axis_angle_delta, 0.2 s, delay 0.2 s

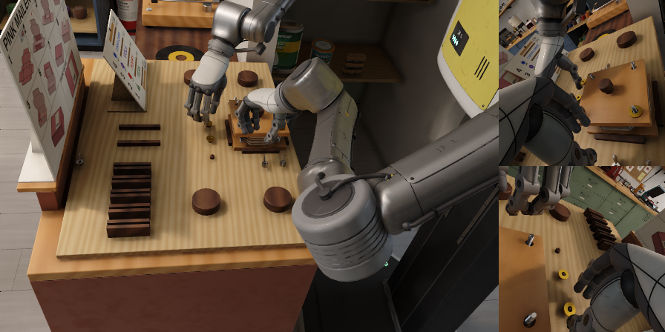R 585 -195 54, 2 4 -100, 48 88 4, 31, tips 15 27 134, 25 74 135, 6 74 135, -11 75 131. L 463 -79 102, 3 -3 -100, -66 75 -4, 31, tips 15 -27 134, 25 -74 135, 7 -74 135, -11 -75 131. Base. Camera 581 695 735, -10 -72 -69, -99 2 11

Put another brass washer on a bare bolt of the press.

right position: 0.0 -0.1 -0.1; rotation: 0.92 -0.39 0.09 0.1; gripper: 3.1; thumb: 0.0 0.0 0.0; index: 0.0 0.0 0.0; middle: 0.0 0.0 0.0; ring: 0.0 0.0 0.0
left position: 7.1 1.4 -1.9; rotation: -0.05 -0.87 0.48 0.1; thumb: 0.0 0.0 0.0; index: 0.0 0.1 0.0; middle: 0.0 0.1 0.0; ring: 0.0 0.1 0.0
base: 0.0 0.0 0.0
